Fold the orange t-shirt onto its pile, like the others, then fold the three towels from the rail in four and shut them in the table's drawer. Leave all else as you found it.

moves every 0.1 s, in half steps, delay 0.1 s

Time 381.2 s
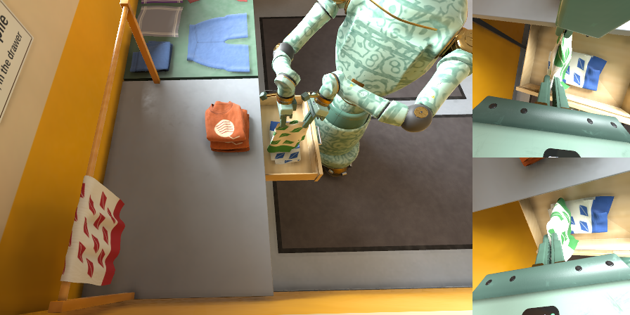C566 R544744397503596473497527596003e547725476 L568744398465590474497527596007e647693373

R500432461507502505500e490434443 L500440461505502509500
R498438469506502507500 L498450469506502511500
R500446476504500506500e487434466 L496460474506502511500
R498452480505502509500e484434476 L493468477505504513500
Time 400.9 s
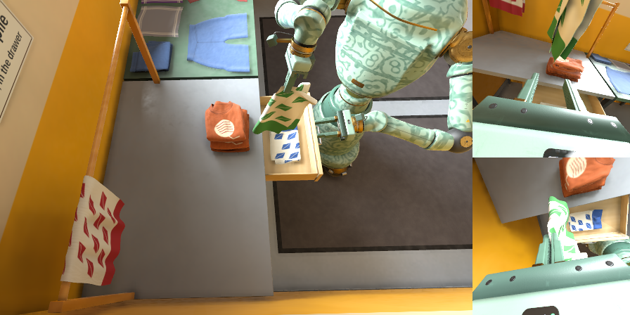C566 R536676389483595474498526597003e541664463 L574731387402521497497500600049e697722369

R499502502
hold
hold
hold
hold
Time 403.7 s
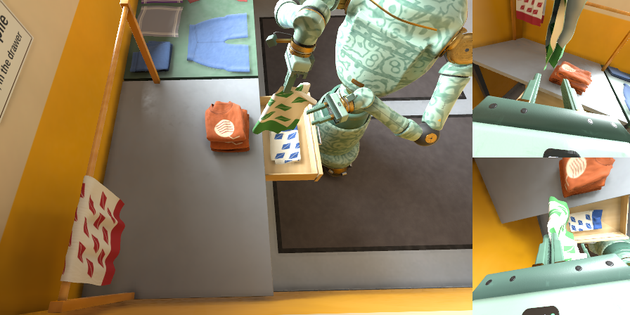C566 R535676389483595474498526597003e541664463 L567727397408517466465500594038e678742390

L483492508500470500500
L485492509500472500500
L488492508500474500496e449510552
L489494506500478500500
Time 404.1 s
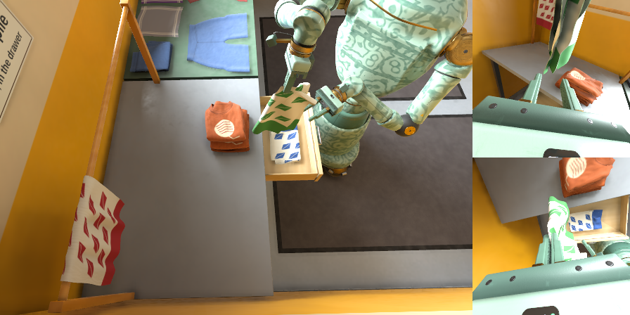C566 R535676389483595474498526597003e541665463 L564725399417518446445500584034e667746403

L489496504497482501500
hold
L499500502500496500500
hold
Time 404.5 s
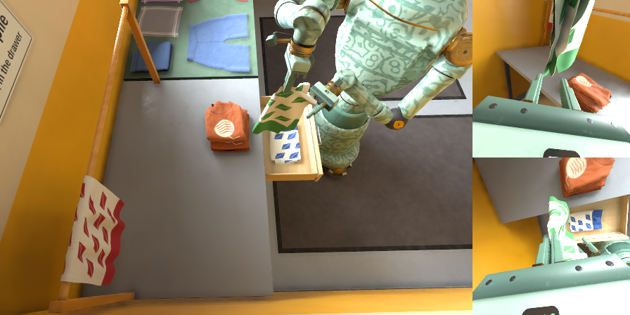C566 R535676389484595474498526597003e541665463 L562724399424517438437500578034e663747408

hold
L499504502495500507500
L498506499491502511497
L496506498486502516500
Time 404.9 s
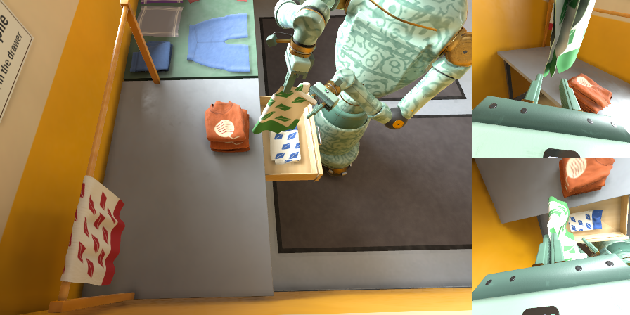C566 R535676389484595474498526597003e541665463 L561724399423512437437500577031e664747407

L495508498485500520500
L493508497482500521500
L493510497481500522495
L493510497481500524500
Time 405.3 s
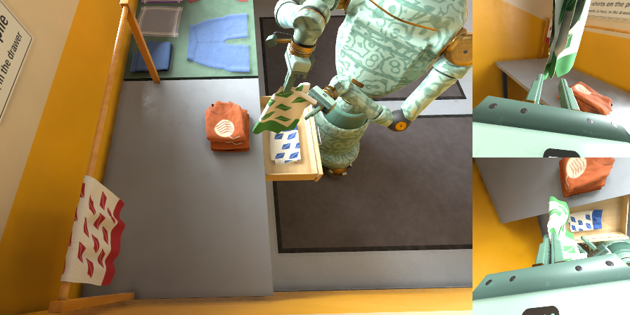C566 R535676389483595474498526597003e541665463 L560726398423493437436500577026e666747404

L493510497481502524500e497492488
L493510497479502523500e492490488
L493508497479500523496e489492495
L495508498482500521500e485494500
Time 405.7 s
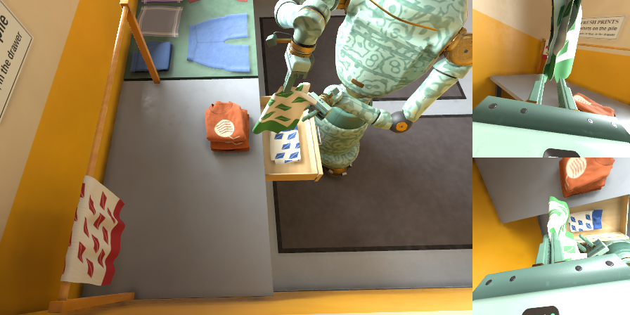C566 R535676389483595474498526597003e541664463 L558727397426469440437500577022e665745403

L495508498485500520500
L495506498486500518500
L495506498488500512497
L492500494495500507500
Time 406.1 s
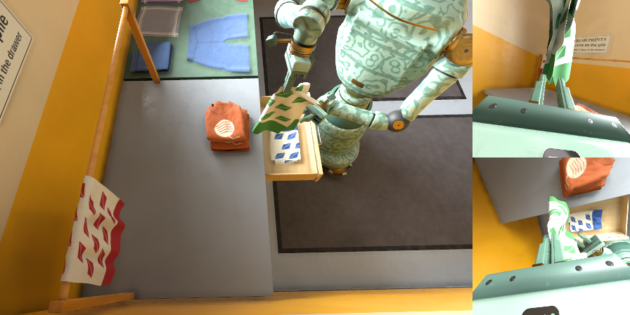C566 R535676389483595474498526597003e541664463 L557729397431455443437500577019e662744404

L489494491
L486490487500500500500
L486490487
L485492489
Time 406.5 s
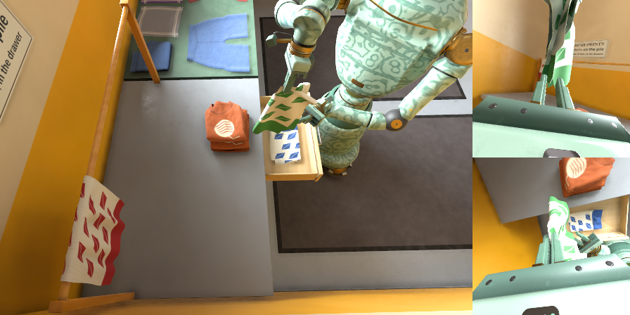C566 R535676389483595474498526597003e541664463 L554727395432453444437500577019e659743403

L485494489
L487494490
L491494492
L495496496
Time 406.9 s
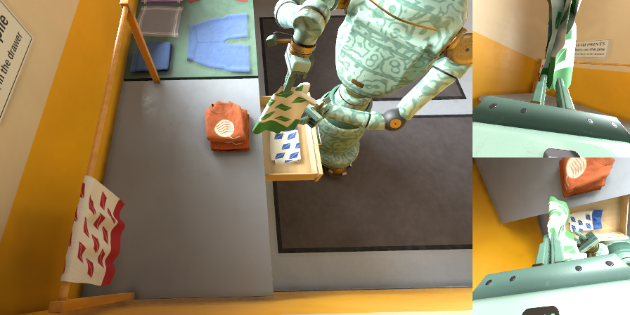C566 R535676389483595474498526597003e541664463 L551725392432453444437500577019e657741402

hold
hold
hold
L500502500500500500491
hold
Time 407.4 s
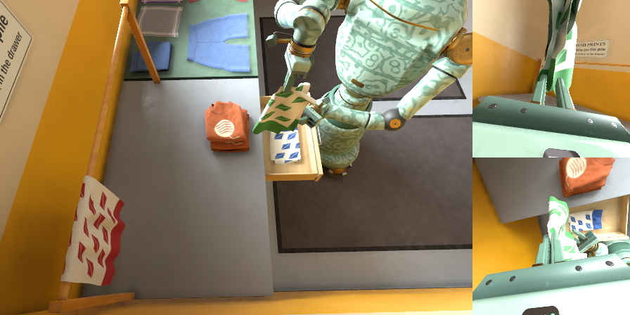C566 R535676389484595474498526597003e541665463 L551724392432453444437500577019e657741402

hold
L502502501500500500497
hold
L500502500500500500506
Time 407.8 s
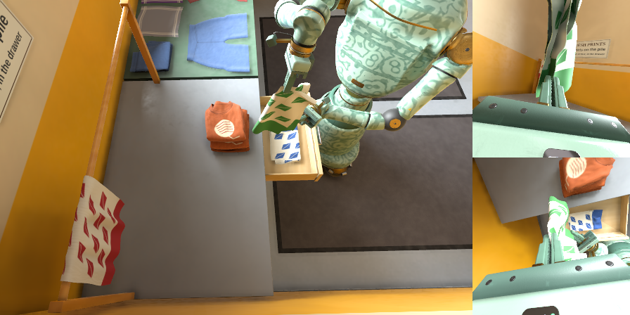C566 R535676389484595474498526597003e541664463 L551724392432454444437500577003e657741402

hold
hold
L501502503499500502495
hold
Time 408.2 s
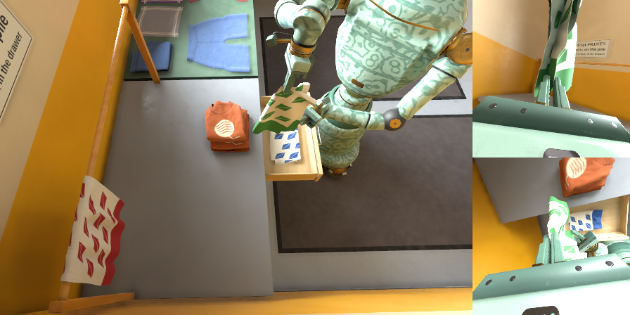C566 R535676389484595474498526597003e541664463 L551724392432453444437500577009e656741402

L502502501500500500500
L500502500
hold
hold
hold
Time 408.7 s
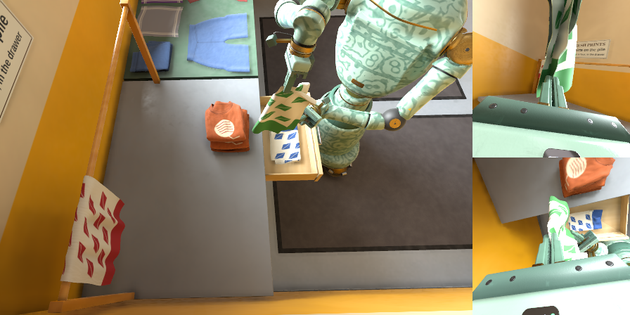C566 R535676389483595474498526597003e541664463 L551725392432453444437500577002e656741403

hold
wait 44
R501502503 L506500496504500495500
L511498494507502490500
R503502503 L516496494510502487500
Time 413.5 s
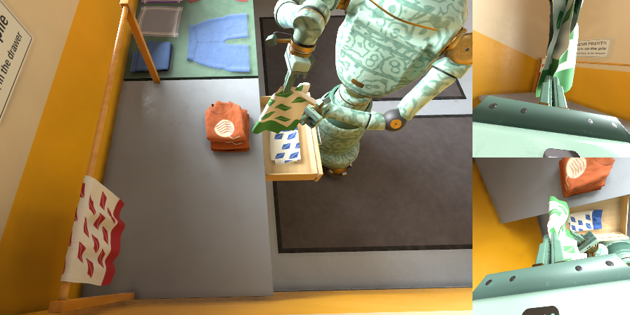C566 R535676389483595474498526597003e541665463 L552724391430457443437500578002e659741401

R502502505 L517494492510502487500
R501502507 L517492492511504485500
L517492490512504483500e524496476
R502502505 L517492490514502484500e521496477
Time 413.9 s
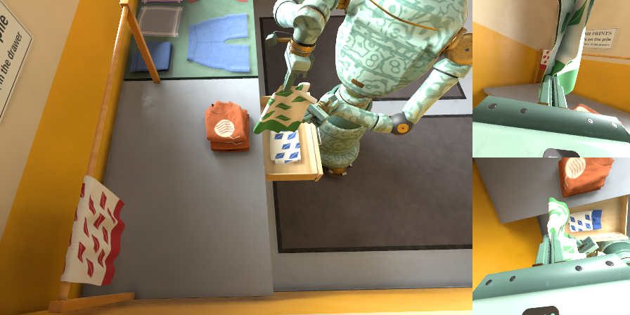C566 R535676390483595474498526597003e540665464 L556722389424472442439500579002e665742397

R502502505 L518490488514502484500
R501502507 L518488488514504482500
R501502507 L520486489515504480500
R503502508 L520484489515502480500
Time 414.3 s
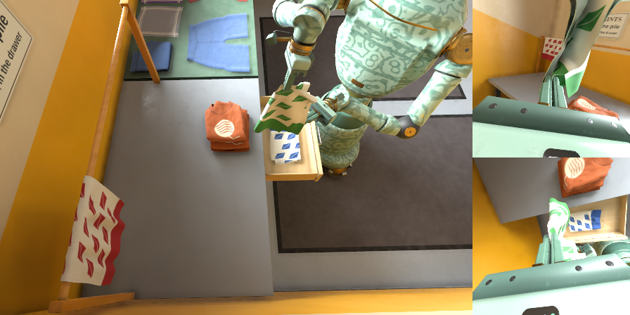C566 R536677391483595474498526597003e539665465 L559719387420488442441500581002e669741393

R503504508 L521484487518502479500
R501504507 L522482485519504478500e504486480
R502504505 L522482485519504478500e499482478
R504504506 L522480485519504478500
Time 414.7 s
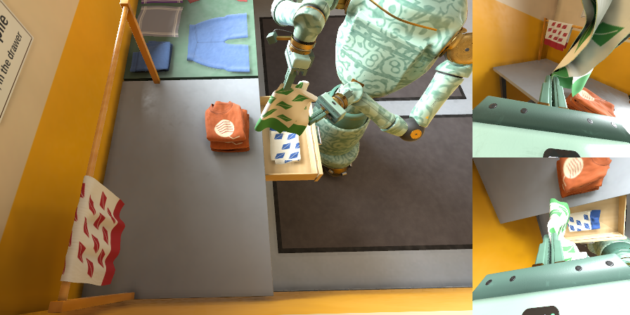C566 R536677392483595474498526597003e538665466 L564715384418508444443499582002e670739389

R503506508 L519480486519504476500
R502504510 L519476486519504476500
R503504508 L519476486521502477500
R505506509500498496500 L522474485521500481500e466482498
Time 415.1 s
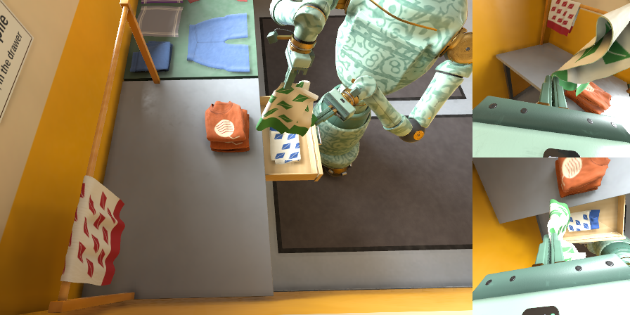C566 R537678394484595474498526597003e537665468 L569709380420533449445496584002e667736387

R504508511499498493500 L522470485521498483500e461480500
R504510511497498492500 L522466485522496485500e453480508
R506512511499498493500 L522464485522496485500e446478513
R508512512499498493500 L522462484522496485500e441472516
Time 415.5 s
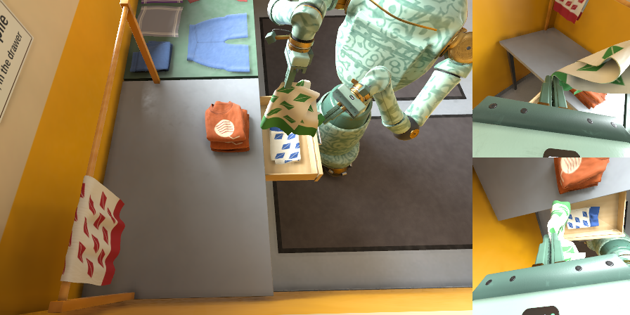C566 R537679396489596473498527596003e535668470 L573702377425547454443490582002e658733389

R509514510499498493500 L522460484522496485500e435466519
R509516510497498492500 L520460485521496483500e429458522
R509516510497498492500 L518458484521494483500e433446512
R508514508499498493500 L515456487520496485500e451434487
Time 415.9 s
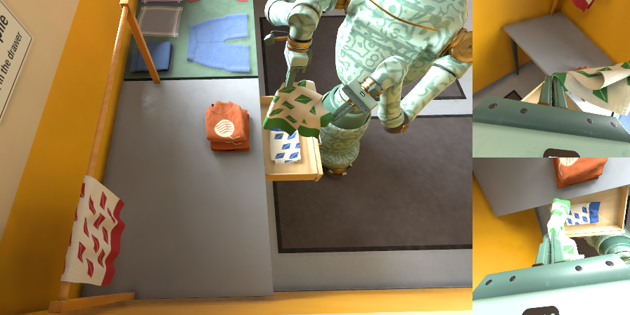C566 R539682398495595471498529596003e533671473 L577693373433563460439484578002e645724392

R510512507499498493500 L513456486519496486500e495410432
R511514505499498493500 L509460484518496484500e530390397
R512512503499498493500 L510462482520494485500e540382404
R512512503496500494500 L508464486524486491500e535392430
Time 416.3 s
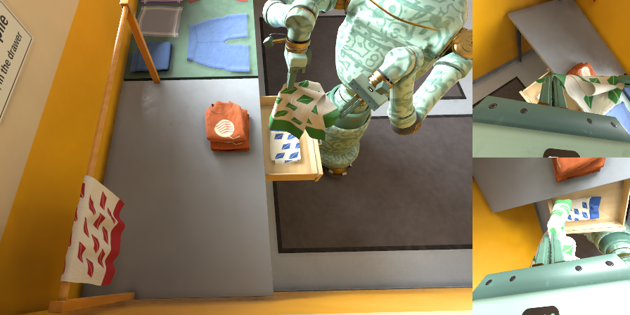C566 R541685399500595470498530595003e532674474 L579683370441574468435480574002e648704376

R513510501495502496500 L505464489524480495500e528404451
R513510499495504496500 L504464491522476499500e524412465
R516508498495504496500 L504466491522476501500e522416475
R516508498495504496500 L502466490522478501500e521424483
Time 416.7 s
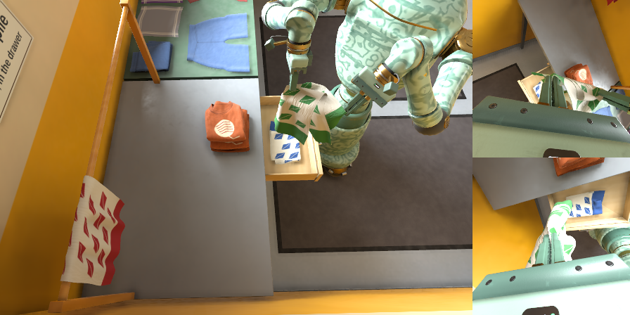C566 R544687398502594466502534594003e531677475 L579675368448581472424471558002e653686368

R517508496495504496500 L501466492522478501500e518426488
R518508495495504496500 L503468493522478501500e517428492
R519508495495504496500 L503470493520480500500e514434497
R519508495495504496500 L502470495520482500500
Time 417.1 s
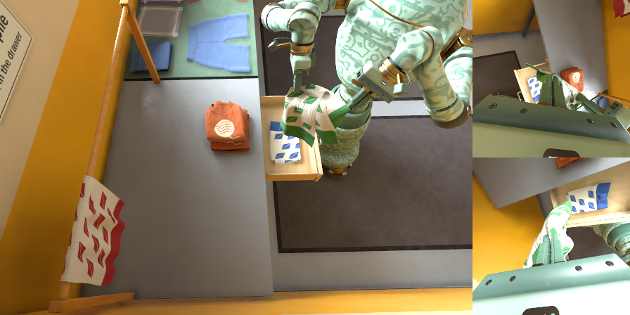C566 R548688397504593463506537593003e531679475 L580668366452585478416463540002e657672366

R518506495497504497500 L502470495517482501500
R518508493497504497500 L502474496515482500500
R518508493497504497500 L500474496515482500500
R518506495497504497500 L502474496515484500500
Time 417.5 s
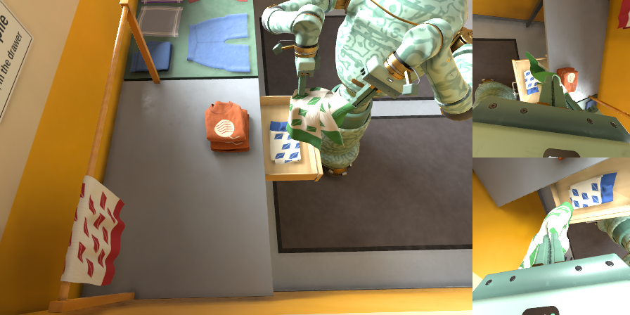C566 R552689395506591460510540591003e532681474 L579661365456588483411459521002e657663368

R518504495497502497500 L503476497515484500500
R516506494496502498500 L503478499513486501500e503462508
R514506493496502498500 L501480498511486500500e506460511
R513506495499502497500 L502482496511488500500
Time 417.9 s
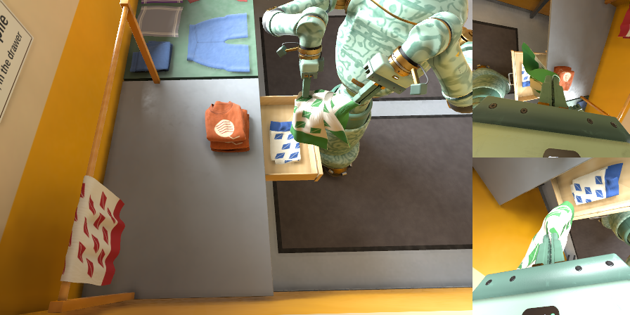C566 R555690394507590457512542590003e532683473 L580657365457590487410458509002e657656369

R513506495499502497500 L501484498511490500500
L503488499
L504496500500496500500
hold
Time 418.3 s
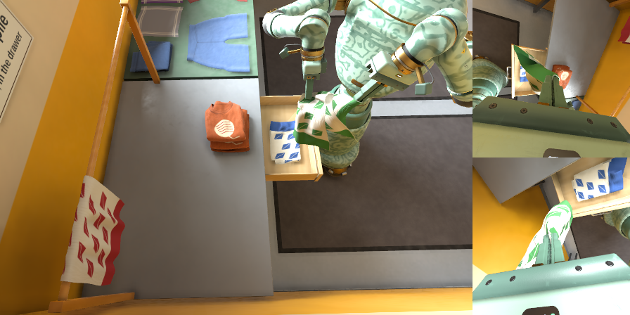C566 R557690393508590456514543589003e533683472 L580655364458590490409458502002e657653371

hold
hold
hold
hold
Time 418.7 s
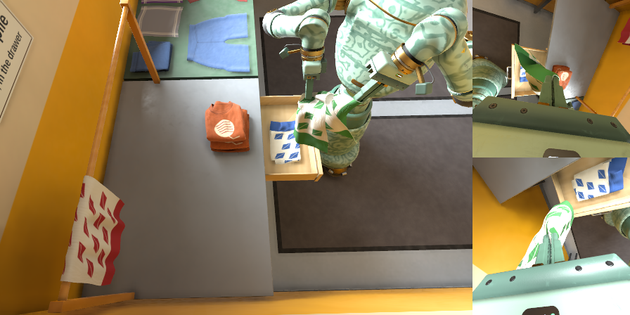C566 R557690393508590456514543589003e533683472 L580655364458590490409458502002e657653371

hold
hold
hold
hold
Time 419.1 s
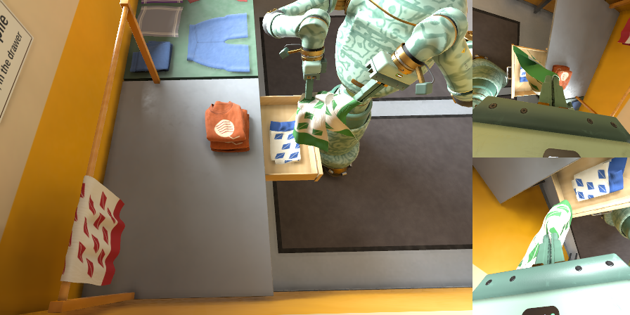C566 R557690393508590456514543589003e533683472 L580655364458590490409458502002e657653371

hold
hold
hold
hold
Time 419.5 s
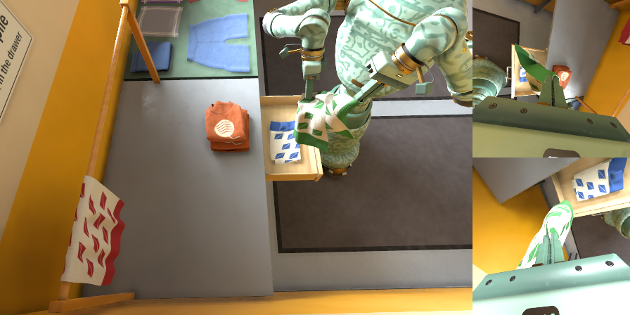C566 R557690393508590456514543589003e533683472 L580655364458590490409458502002e657653371

hold
hold
hold
hold
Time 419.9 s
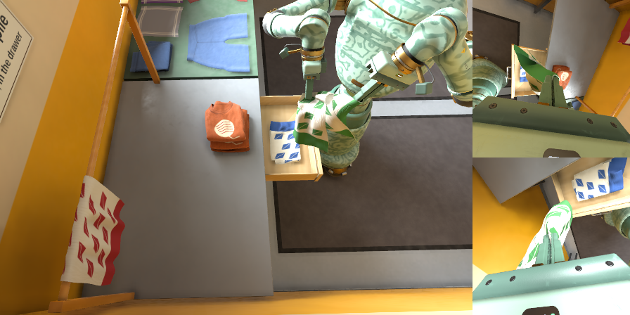C566 R557690393508590456514543589003e533683472 L580655364458590490409458502002e657653371

hold
hold
R502502501500500500500
hold
hold
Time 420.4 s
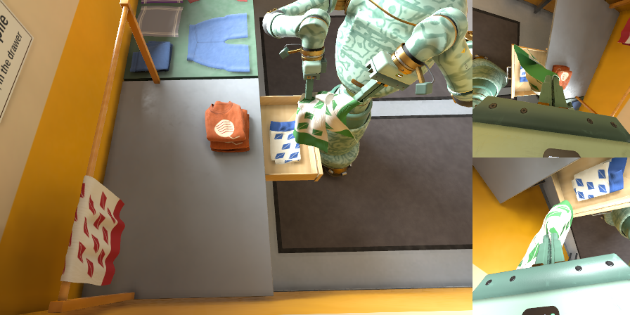C566 R557690393508589456514543589003e533683472 L580655364458590490409458502002e657653371

hold
R499504502502500501527
hold
hold
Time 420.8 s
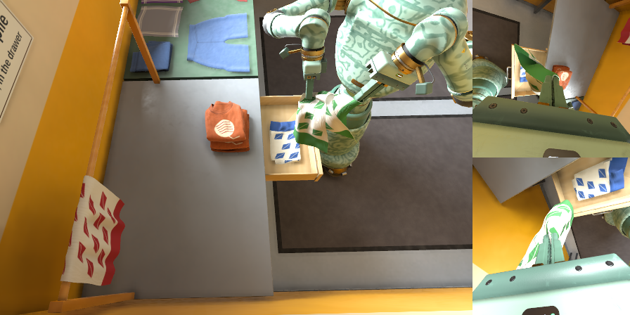C566 R557690393508590456514542589023e533683472 L580655364458590490409458502002e657653371

R501500503
hold
R497498507504504502500
R494492515508510501500
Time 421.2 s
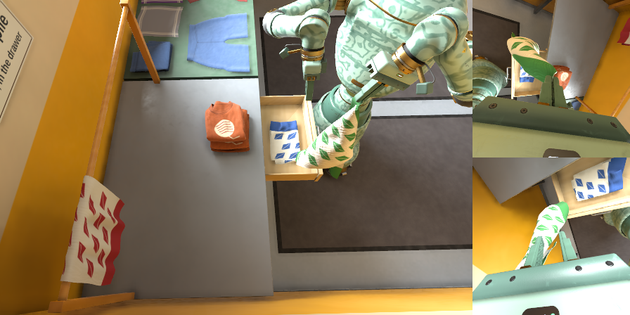C566 R556690393507590457515541590030e533682472 L580655364458590489409458502002e657653371

R491486520513514501500
R491484525514516502507
R491484525516518503500
R491486525517520501500
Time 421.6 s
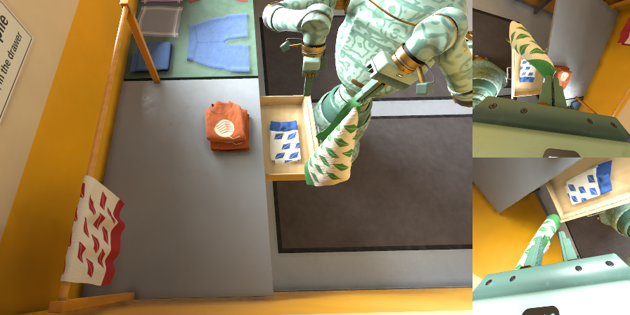C566 R555687397502594465524534591037e532673474 L580655364458590489409458502002e657653371

R492492523513522495500
R493498521504522486500
R495502522495522481500
R495504522491522476503
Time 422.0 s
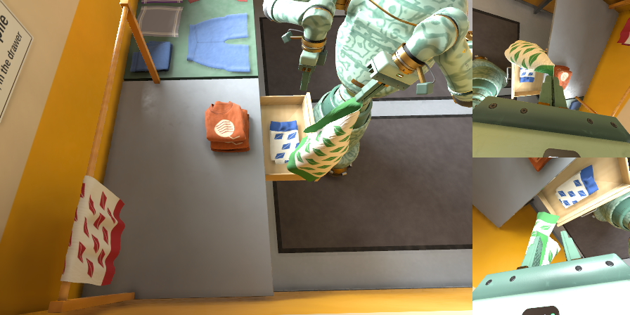C566 R553685402503595470540526588037e530670478 L580655364458590489409458502002e657653371

R496504520487522475500
R497504521488524473500
R497508521488524473500
R496510518489524475500
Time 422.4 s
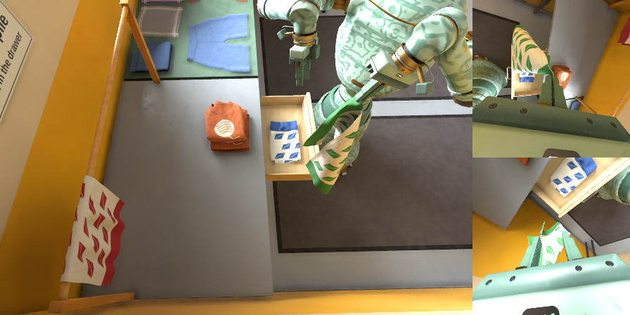C566 R552686406515591460560524577040e526676488 L580655364458590489409458502002e657653371

R497512516489522475500
R498514514490522474500e489538539
R498518514489522475500
R499520513489522475500
